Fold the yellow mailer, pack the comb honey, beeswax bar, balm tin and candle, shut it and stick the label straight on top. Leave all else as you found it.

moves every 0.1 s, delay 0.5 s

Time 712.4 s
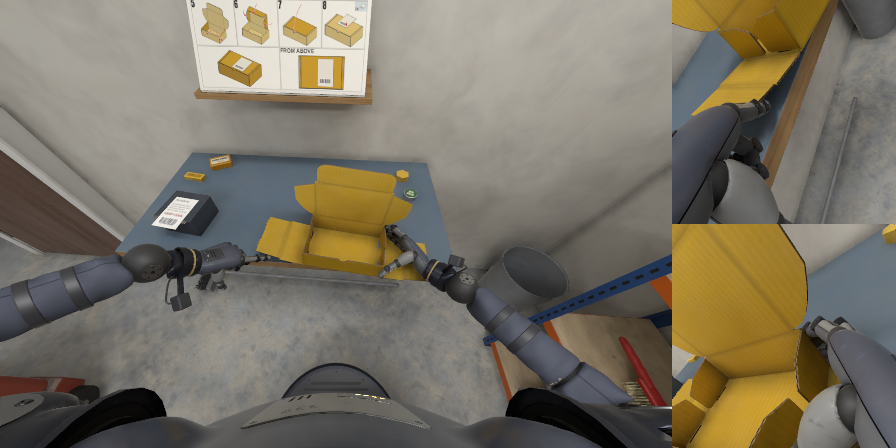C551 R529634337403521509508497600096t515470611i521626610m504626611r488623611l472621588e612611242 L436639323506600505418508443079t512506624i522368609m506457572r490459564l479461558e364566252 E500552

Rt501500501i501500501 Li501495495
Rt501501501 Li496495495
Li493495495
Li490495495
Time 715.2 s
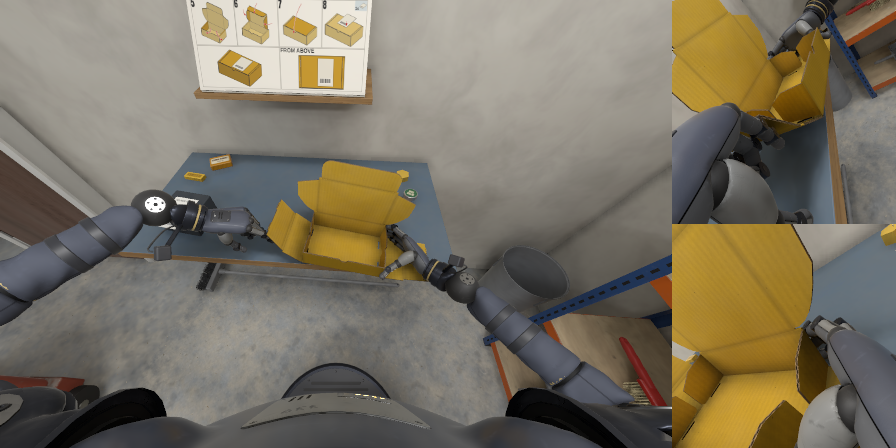C551 R529634338403522509509497600096t515467609i521627609m504627611r488622612l473620589e612611242 L451623334529596505406529483036t515485624i515411626m506457575r490459566l478461560e370577266 E500552

L516499503501506492500t502476495i502520496m500500497r500500497l501500497
L516500503500505491500t500503500i500501500m499500500r499500500l501500500
L515503503500504490500m500500502l500500501
L514506503500504488500i498487502m500500502r500500502
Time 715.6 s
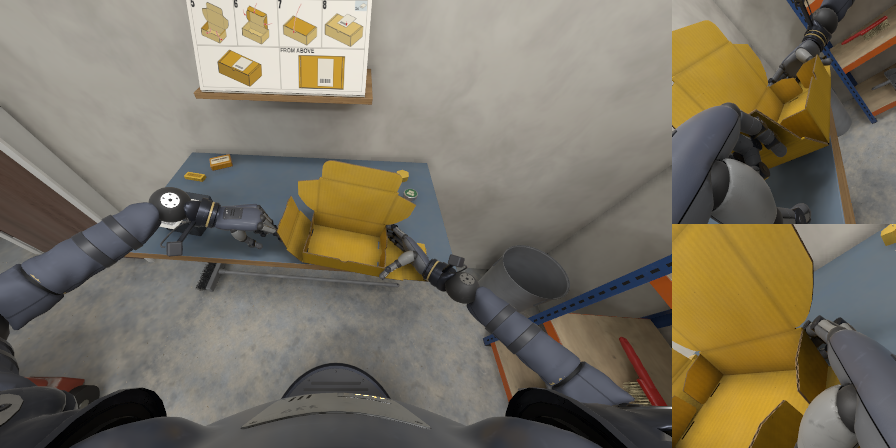C551 R529634338403522509509497600096t515467609i521627609m504627611r488622612l473620589e612611242 L459621335540592503409540493029t515482624i515420626m506457574r490459566l478461560e374582270 E500552

L514507503499504488500i499492501e513516504
L514507503499504488500i499493500
L514507503500504488500i499495500
L512506503500503490500
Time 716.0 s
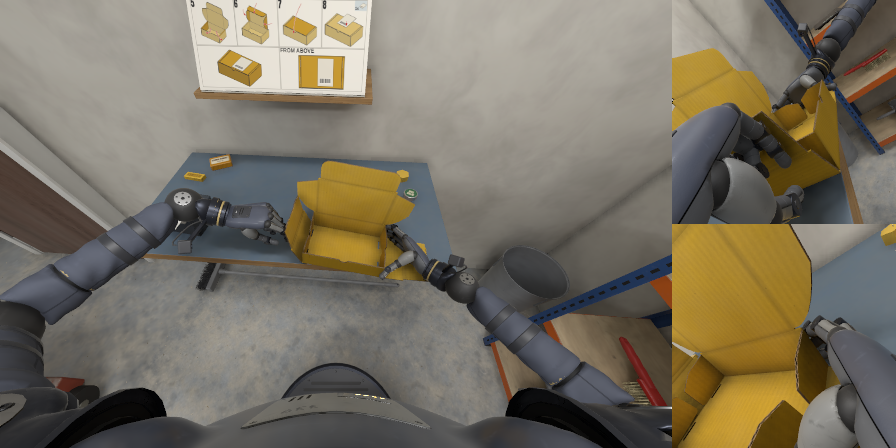C551 R529634338403522509509497600096t515467609i521627609m504627611r488622612l473620589e612611242 L466621336553585500415553500023t515480624i516426625m506457574r490460565l479461559e379589273 E500552

L508504502
hold
Li498490501
Li498489501
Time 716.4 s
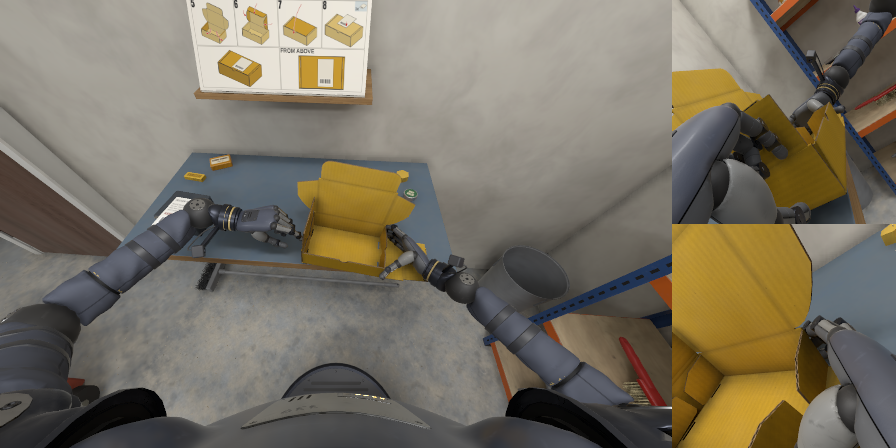C551 R529635338403522509509497600096t515467609i521627609m504627611r488622612l473620589e612611242 L472623337568573496427568504027t515483624i515426625m506457574r490460566l478461559e385597274 E500552

Li498488501
L502502501
L496499501i498487501
L492494501i499488501
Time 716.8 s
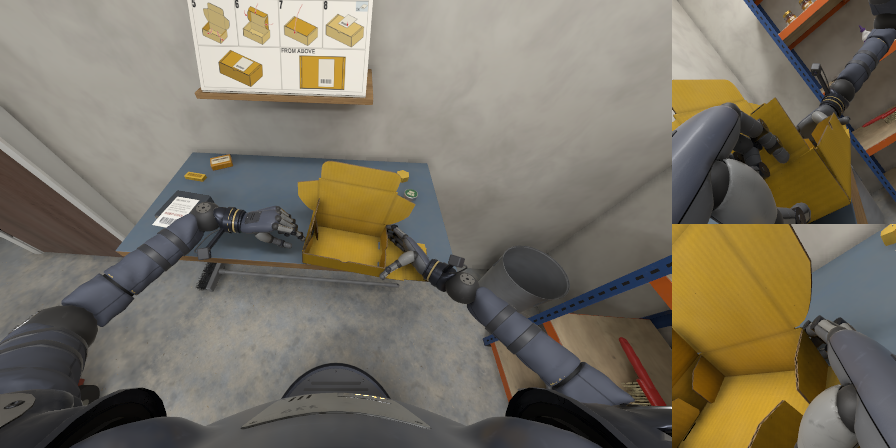C551 R529635338403522509509497600096t515467609i521627609m504627611r488622612l473620589e612611242 L473623337570571496429570505026t515483624i515427625m506457574r490460566l478461559e387599275 E500552

L493488501
L496485501i500497500
L500485501i500501500
L504487501i500503499
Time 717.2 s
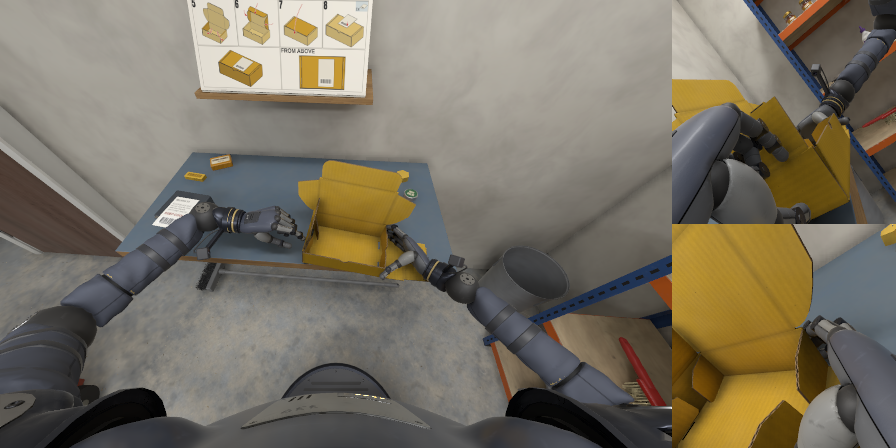C551 R529635338403522509509497600096t515466609i521628609m504627611r488622612l473620590e612611242 L471623336570572496429570505030t515483624i514419626m506457574r490460566l478461559e386598274 E500552

L507493501i500504499
L506498501i501503499
Li501502500
Li501502500
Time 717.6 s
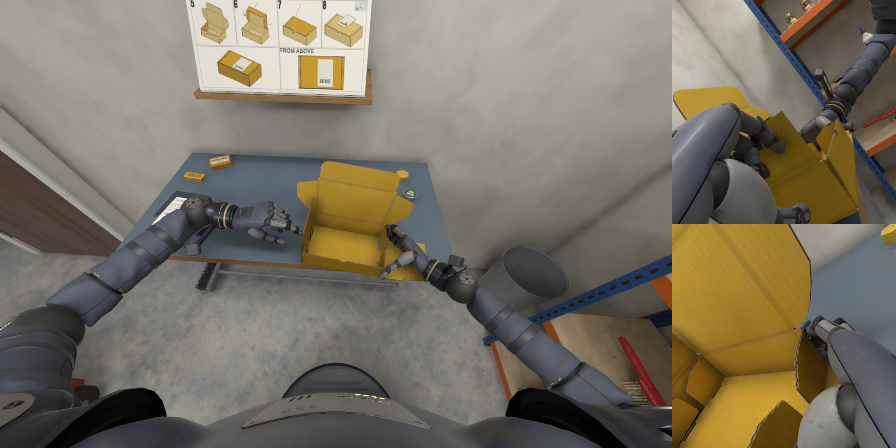C551 R529635338403522509508497600096t515467609i521627609m504627611r488622612l473620590e612611242 L470617336569572496428569505032t515483624i514415626m506457574r490460566l478461559e384596274 E500552

hold
Li500501500
hold
Rt500503502i500498501m500499500 L502502501i500500501
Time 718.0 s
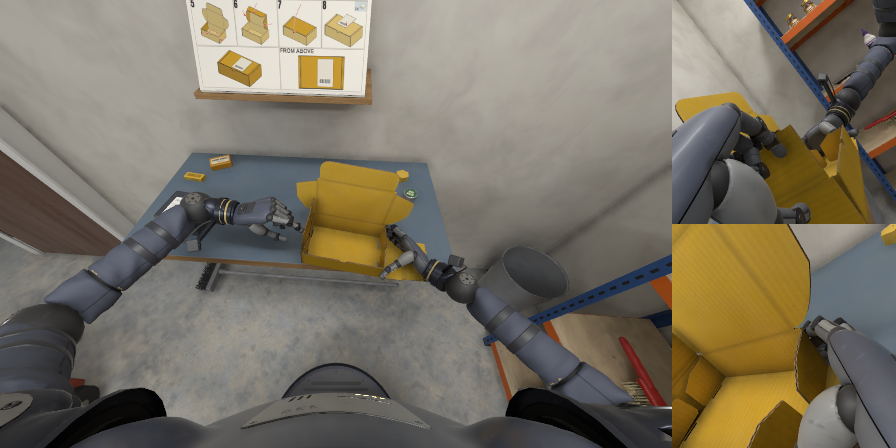C551 R529635338403522509509497600096t515467609i521627609m504627611r488622612l473620590e612611242 L472615336569572496428569505029t515483624i515421625m506457574r490460566l478461559e384596274 E500552

Rt500505503i500497502 L505505500e500500501
L507508499
Ri500497502m500499501l499498502 L507508500
Rt500503502 L508509500
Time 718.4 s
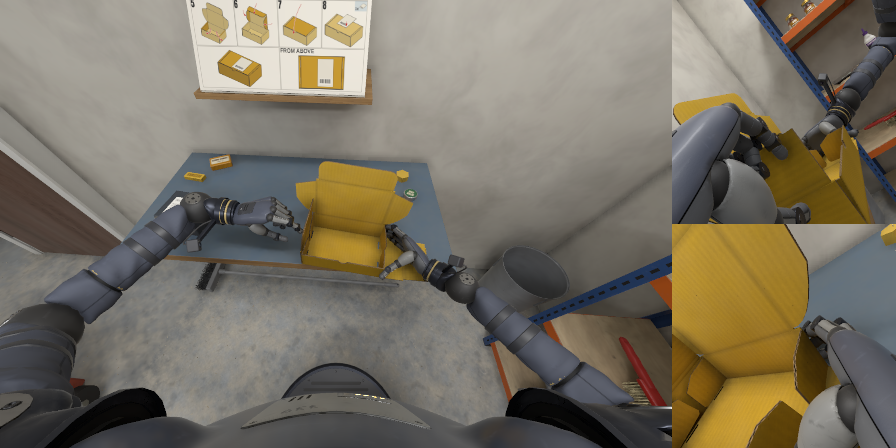C551 R529635338403522509509497600096t515467609i521627609m504627611r488622612l473620590e612611242 L472615336569572496428569505028t515483624i515424625m506457574r490460566l478461559e384596274 E500552

L508509500
L508509500500501501500i499498500
Rt500503502 L508509500
L508510501500501503500
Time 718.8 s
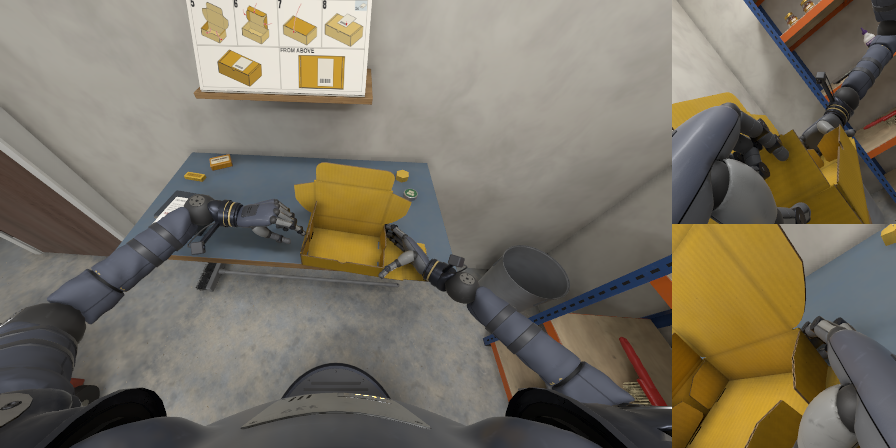C551 R529634338403522509508497600096t515470611i521626611m504626612r488622612l473620590e612611242 L474617336569572496428569505027t515483624i515424626m506457574r490460566l478461559e385596275 E500552

L507511502500501505500i500497499
Rl499497503 L506510503500501505500
Rm500499500 L506510503500501506500
L506509503501501509500
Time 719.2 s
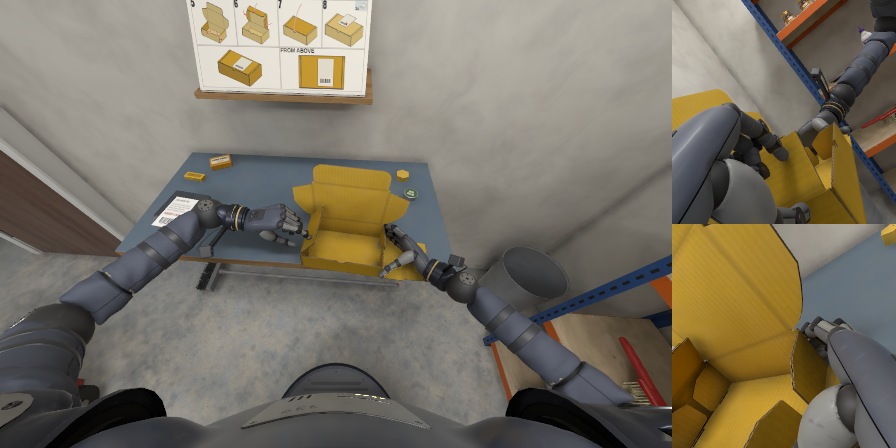C551 R529634338403522509508497600096t515471612i521625611m504625612r488622612l473620590e612611242 L478621335568573495427569505027t515483624i515424626m506457574r490460566l478461559e387598275 E500552

L505507502501500514500
L505505501502500518500t500499500
L505504501502500520500t501494500i501505500m500500499r500500499e497479517
L505504501502500520500t501490499i501509500m500500497r500500497l501500497e499480518
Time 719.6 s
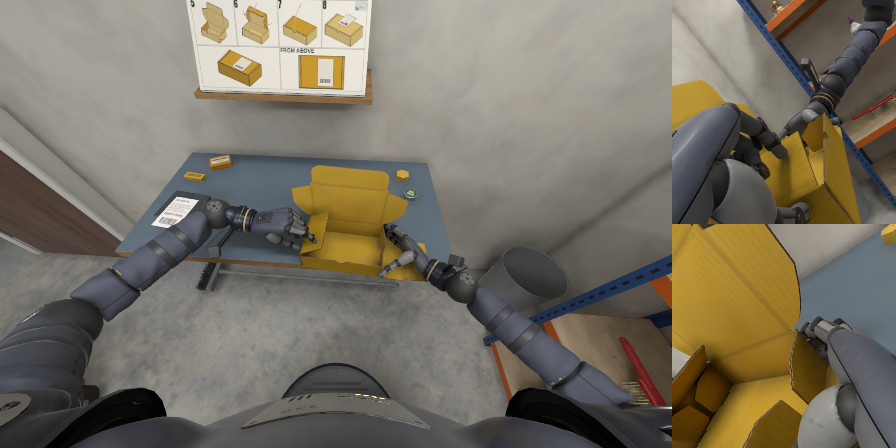C551 R529634338403522509508497600096t515471613i521625611m504625612r488622612l473619590e612611242 L480625335563577494423563507029t515483624i515421625m506457574r490460566l478461559e389598278 E500552

L505505501502499519500e503483518
L505505501501499519500t500494499m500500497r500500497
L506505500501500519500m500500497r500500497l500500498
L506506500502501519500t500497500i500502500m500500497l500500498
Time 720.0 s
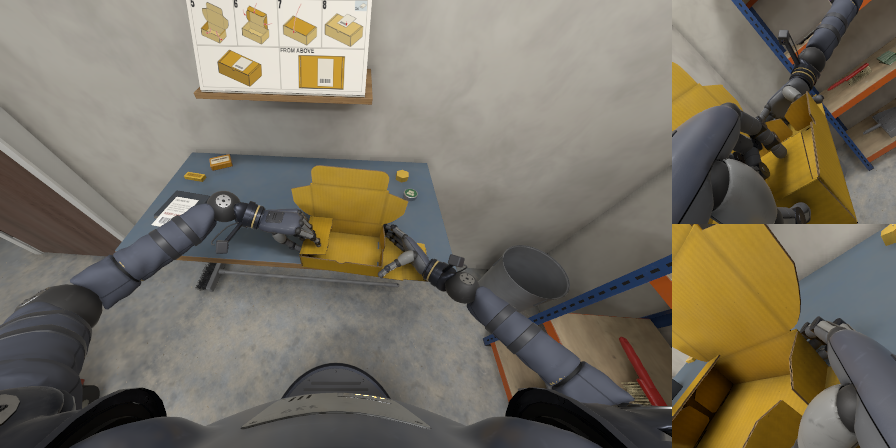C551 R529635338403522509508497600096t515471613i521625611m504624612r488622612l473619590e612611242 L481628335538592497408538509026t515481624i515422625m506457574r490460565l478461559e388592284 E500552

L506506500502500519500t500498500i500499500m500500497r500499498l500499498
L505506501501500515500t500499500i500497500m500500499
L503504501m500500501r500499501l500500501
Lt500498500i499498501m500500502
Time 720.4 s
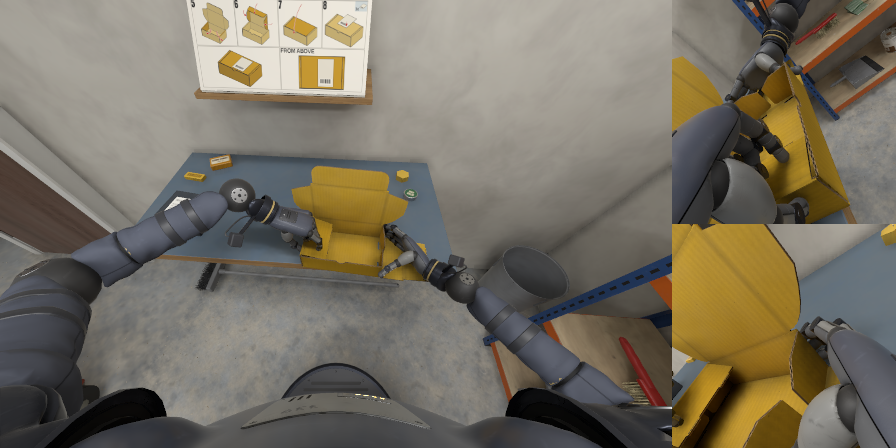C551 R529635338403522509509497600096t515471613i521625611m504624612r488622612l473619590e612611242 L482630335510599500401510509021t515479624i516428625m506457570r490460561l479460556e390585292 E500552

Ri500498501 Lt500498500i500498501m500500502r499500502l500501502
Lm500500502r499501502l500500502
L500503501499500503500t501491499i501507499
L498506500500500508500t501486498i501512498m500499500r500500499l501500500
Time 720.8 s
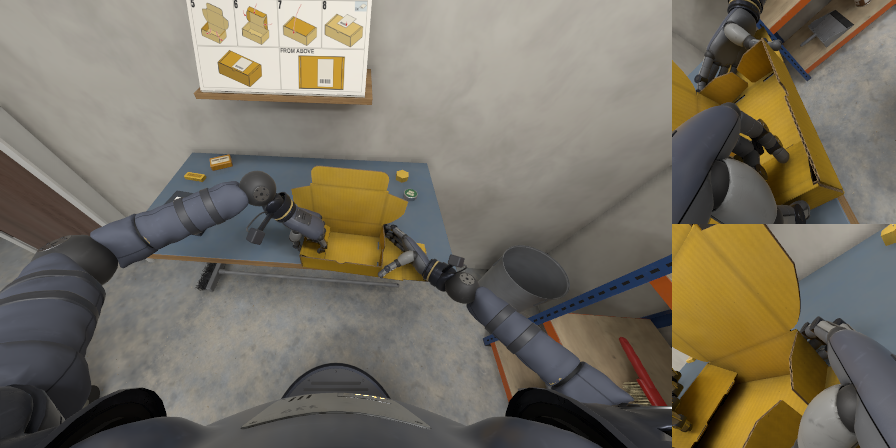C551 R529635338403521509508497600096t515471613i521625611m504624612r488622612l473619590e612611242 L482631335493600502401493509025t515481624i516426625m506457568r491459560l479460554e395582299 E500552

L497508500501500512500t501484497i501514497m500500498l501500499
L497508500501500513500t501485497i501513497m500500498l501500498
L497508500500500513500t501485497i501511498m500500498r500499499
L496508500500500513500t502486497i501511498r500499499
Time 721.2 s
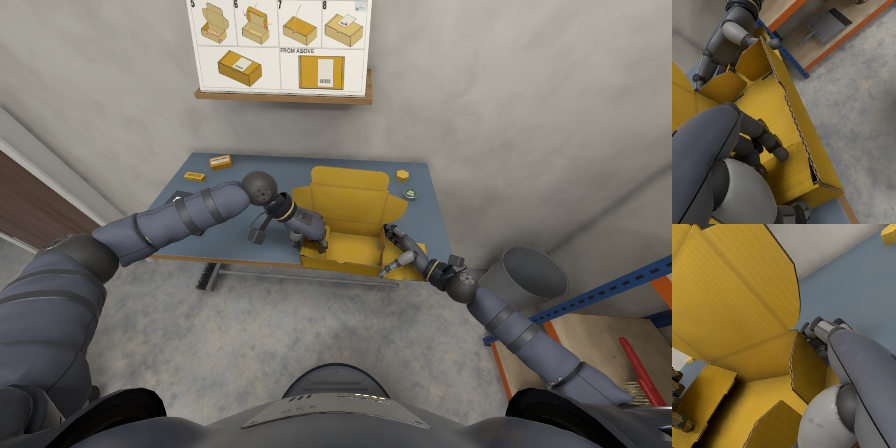C551 R529635338403522509508497600096t515471613i521624611m504624612r488622612l473619590e612611242 L482631335490599501401490509023t515479624i515426625m506457571r490460563l478460557e396582299 E500552

L497507500501500510500t502486497i502511498r500499499
Lt502486496i502513497m500500499r500500499l500499499
Lt502484495i502514496r500500498
Rt500503502i500498502 Lt502482494i502515496
